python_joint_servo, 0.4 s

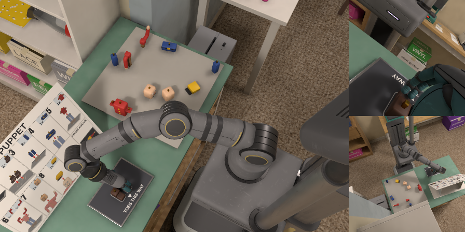R joints -14 68 38 56 -16 98 -128, 402 249 40, -2 -18 -98, -100 6 1, 42, tips 13 12 104, 18 66 105, 3 68 104. Torso joints 568. Base. Camera 124 475 1198, 18 -41 -89, -88 -47 3
arm.servo_j([-0.246, 1.194, 0.667, 0.976, -0.271, 1.709, -2.239])
arm.gripper.move(0.042)
arm.move_thumb(0.013, 0.012, 0.104)
arm.move_index(0.018, 0.066, 0.105)
arm.move_middle(0.003, 0.068, 0.104)
torso.move(0.568)
base.move(0.000, 0.000, 0.000)

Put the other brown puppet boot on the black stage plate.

arm.servo_j([-0.225, 1.154, 0.675, 1.013, -0.263, 1.716, -2.235])
arm.gripper.move(0.045)
arm.move_thumb(0.013, 0.011, 0.104)
arm.move_middle(0.003, 0.073, 0.105)
